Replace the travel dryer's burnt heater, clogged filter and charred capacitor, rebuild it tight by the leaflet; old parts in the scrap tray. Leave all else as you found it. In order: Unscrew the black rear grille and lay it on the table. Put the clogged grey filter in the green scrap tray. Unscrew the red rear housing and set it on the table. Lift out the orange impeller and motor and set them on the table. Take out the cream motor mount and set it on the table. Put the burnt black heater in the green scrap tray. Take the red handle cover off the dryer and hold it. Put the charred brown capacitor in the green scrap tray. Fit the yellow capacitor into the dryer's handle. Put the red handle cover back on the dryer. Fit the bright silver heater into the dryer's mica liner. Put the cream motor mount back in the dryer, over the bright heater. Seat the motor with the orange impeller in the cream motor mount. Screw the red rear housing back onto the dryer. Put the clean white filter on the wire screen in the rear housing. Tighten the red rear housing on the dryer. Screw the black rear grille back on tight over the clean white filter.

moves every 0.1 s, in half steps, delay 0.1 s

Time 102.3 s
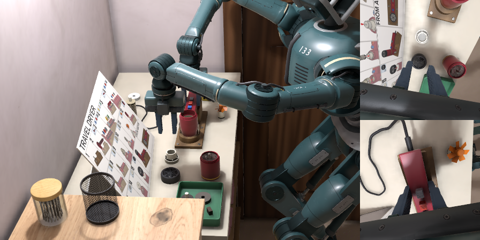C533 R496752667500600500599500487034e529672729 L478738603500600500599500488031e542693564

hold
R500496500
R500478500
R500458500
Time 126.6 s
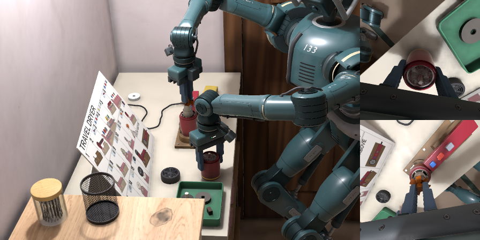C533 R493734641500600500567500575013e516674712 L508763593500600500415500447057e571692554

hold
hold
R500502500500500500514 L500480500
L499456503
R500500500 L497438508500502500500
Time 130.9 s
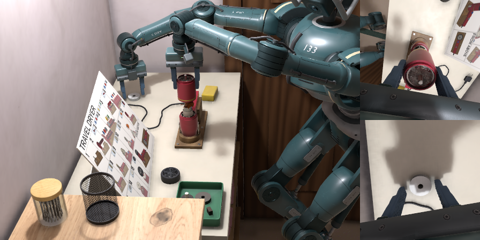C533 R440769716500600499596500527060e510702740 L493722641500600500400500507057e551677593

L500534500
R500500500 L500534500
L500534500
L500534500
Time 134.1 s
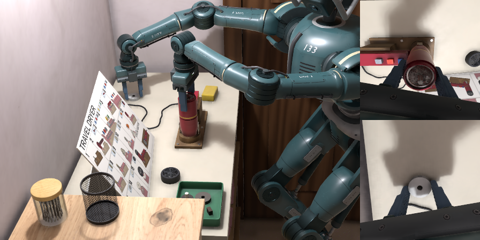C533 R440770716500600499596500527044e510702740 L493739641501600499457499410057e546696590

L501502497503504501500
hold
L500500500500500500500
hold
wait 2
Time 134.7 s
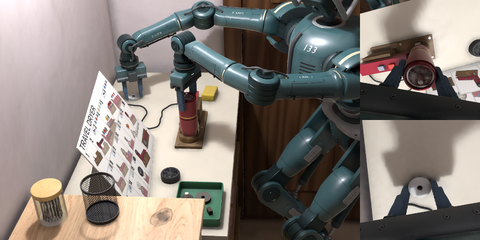C533 R440770716500600499596500527044e510702740 L493739641501600499447500415057e546696590

L499500498503452501510
L501502497503402501500
L501502497502386499500
L499500498502384499500
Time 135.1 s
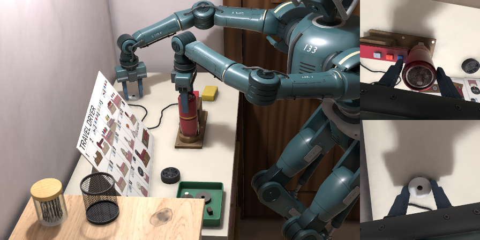C533 R440770716500600499596500527044e510702740 L493739641500600499492499400067e546696589

L498500501502386499500
L501500502502384499500
L500500500502384499500
L500498500502384499500
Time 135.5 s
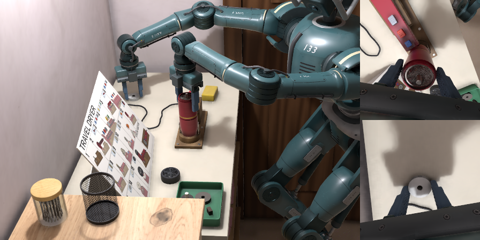C533 R440770716500600499596500527044e510702740 L493739641500600500563500422067e546695589

L500498500502384499500
L500500500501384497500
L500502500501384497500
L500500500500384500500
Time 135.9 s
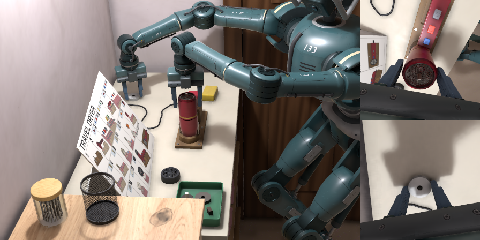C533 R440770716500600499596500527044e510702740 L493739641501600500600499510067e546694589

L500500500500384500500
L500500500502384499500
L500500500501384497500
L502500499501386497500
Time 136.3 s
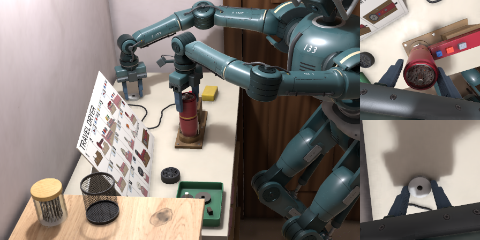C533 R440770716500600499596500527044e510702740 L493739641500600500556500583067e547692589

L500500500500384500500
L500500500500384500500
L501500502501384497500
L500500500501386497500e503484503
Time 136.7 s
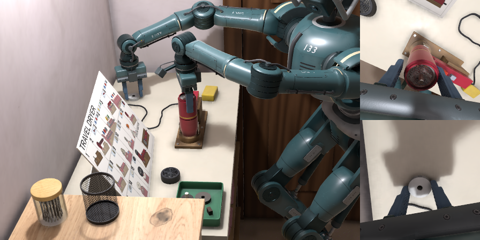C533 R440770716500600499596500527044e510702740 L493739641500600500472500596067e547690589

L499500498502384499500
L500500500502386499500
L500500500501386497500
L500500500499386498500
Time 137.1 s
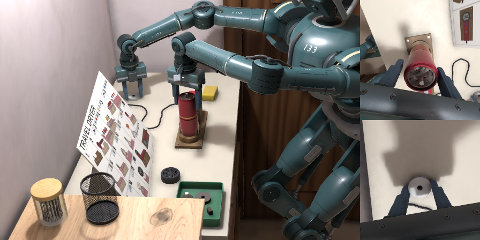C533 R440770716500600499596500527044e510702740 L493739641500600500408500539067e548687589

L500500500499384498500
L500500500501400497485
L500500500500482500500
L500500500501568502500
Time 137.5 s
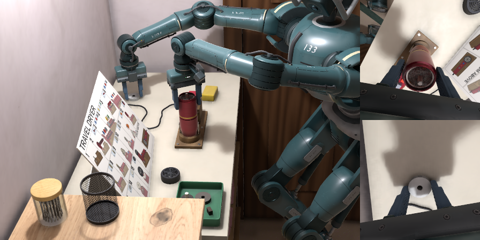C533 R440770716500600499596500527044e510702740 L493739641500600500405500468059e548685590

L500500500501608502500
L503500501499618503500
L503500501499618503493
L503500501499618503504
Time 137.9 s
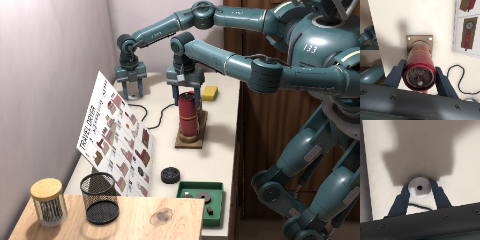C533 R440770716500600499596500527044e510702740 L492739641501600500410501544058e548687590

L504500500499616503500
L504500500501618502500
L504500500501618502500
L505500497501618502500
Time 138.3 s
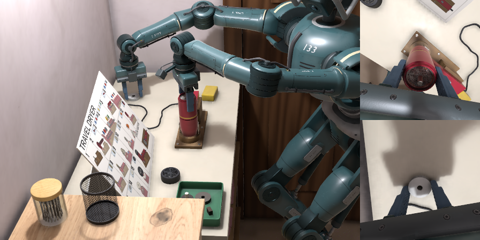C533 R440770716500600499596500527044e510702740 L492739641500600499477501597058e547690590

L505500497501618502500
L505500497500616500500
L506500495498616501500
L506500495498616501500
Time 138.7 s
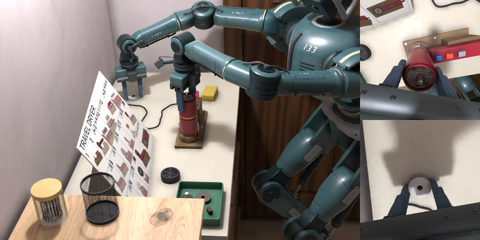C533 R440770716500600499596500527044e510702740 L492739642500600500560500580058e547692589

L504500494498618501500
L504500494496618502500
L503500492497616503500
L501500493499616503500
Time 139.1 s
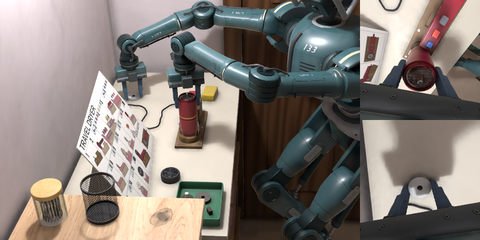C533 R440770716500600499596500527044e510702740 L493739642501600501600499504058e546694589

L501500493499616503500
L501500493500616504500
L499500494500618504500
L499500494500616504500
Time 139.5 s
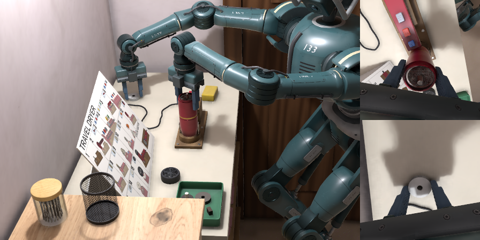C533 R440770716500600499596500527044e510702740 L493739642501600500567499425058e546696589

L497500495500614504500
L497500495502616504500
L498500496501618502500
L498500496501600502510
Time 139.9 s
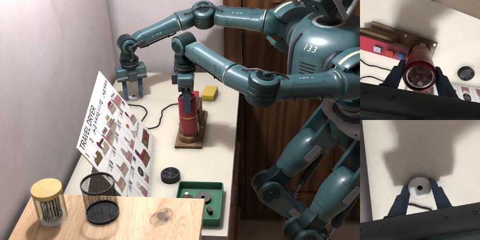C533 R440770716500600499596500527044e510702740 L493739641501600500485500401058e546697589

L498500496501524502500
L500500500500438500500
L500500500500402500500
L500500500502396499500e502488499
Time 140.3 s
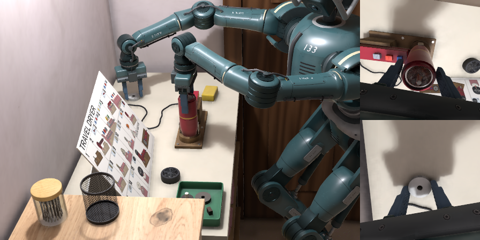C533 R440770716500600499596500527044e510702740 L493739641500600500488500401068e546697589

L500500500502394499500
L500498500502392499500
L500500500501392497500
L500500500501394497500
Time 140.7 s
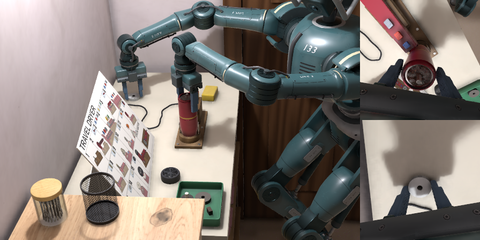C533 R440770716500600499596500527044e510702740 L493739641500600500555500416068e546695588

L500500500502396499500
L500500500500394500500
L500500500499394498500
L501500502502394499500
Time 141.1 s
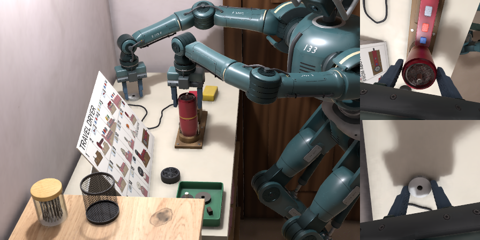C533 R440770716500600499596500527044e510702740 L493739641500600500600500491068e547694589

L500500500502394499500
L499500498502394499500
L500500500499396498500
L500500500499410498484
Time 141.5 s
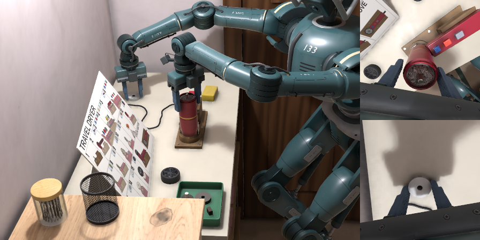C533 R440770716500600499596500527044e510702740 L493739641500600500575500566068e547693589

L500500500500488500500
L500500500501572502500
L499500498501610502500
L499500498499616503500
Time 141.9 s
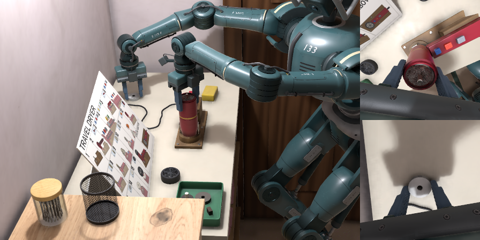C533 R440770716500600499596500527044e510702740 L493739641500600500582500558058e547693589

L499500498499618503500
L500500500499620503500
L502500499499616503500
L502500499500618504500
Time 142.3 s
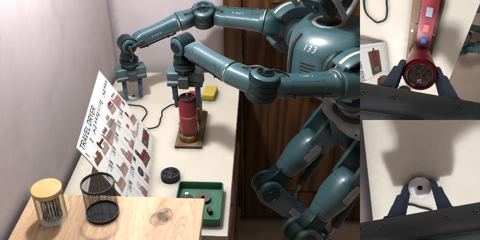C533 R440770716500600499596500527044e510702740 L492739641501600500596499472058e546695589

L502500499500618504500
L502500499500618504500
L502500499500620504500
L504500498502612504500
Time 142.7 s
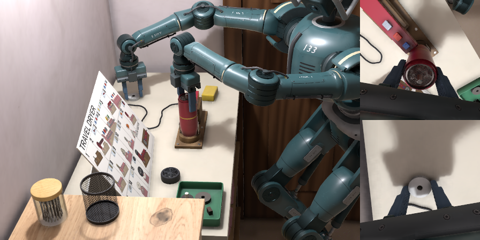C533 R440770716500600499596500527044e510702740 L492739641501600499539499408058e546696590

L504500498501570502500
hold
hold
hold
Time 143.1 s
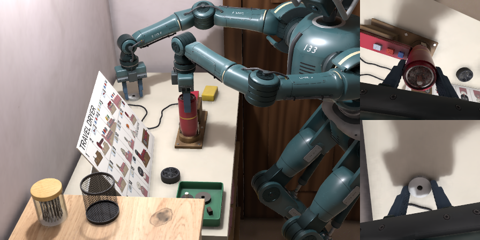C533 R440770716500600499596500527044e510702740 L493739641500600499500499400059e546697589

L500500500500500500500
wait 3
L501500497502466499510
L501500497502440499493
L499500498503492501500
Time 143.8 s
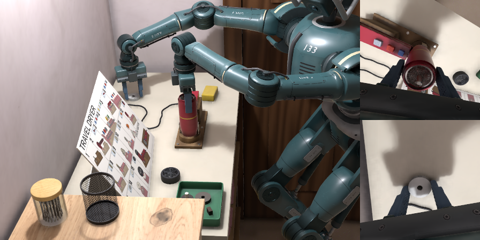C533 R440770716500600499596500527044e510702740 L493739641500600500517499401067e546697589

L500500500501564502500
L503500497498596501500
L501500497500600500500
L501500497500564500500
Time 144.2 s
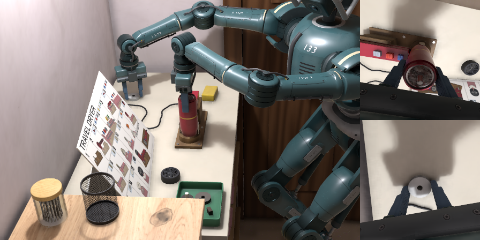C533 R440770716500600499596500527044e510702740 L493739641500600500475500403059e546697589

L501500497501526502500
hold
hold
L499500498502504499516
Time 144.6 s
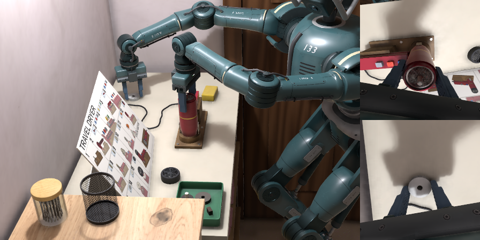C533 R440770716500600499596500527044e510702740 L493739641500600500458500409058e546697589

hold
hold
hold
R500496500 L500498500
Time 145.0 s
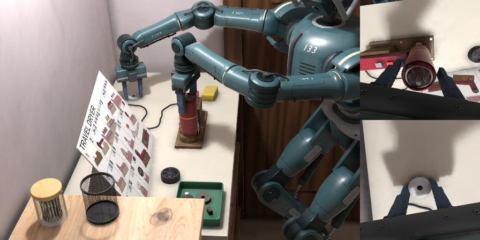C533 R440770716500600499596500527044e510702740 L493739641500600500457500410075e546697589

R500482500 L500478500
R501466497 L500452500
R504452494 L500432500500498500500
R508444490 L498424496500492500500
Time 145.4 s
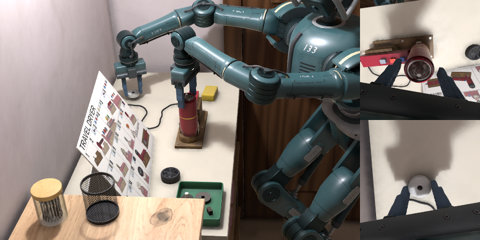C533 R440765716500600499596500527044e510700741 L493733641500600500457501410075e546695589

R512438483 L498436492500470500500
R516436477 L496460486500444500500e509464505
R521436468 L492480477500422500500e510466498
R526436461 L491490471500406500500e507478492
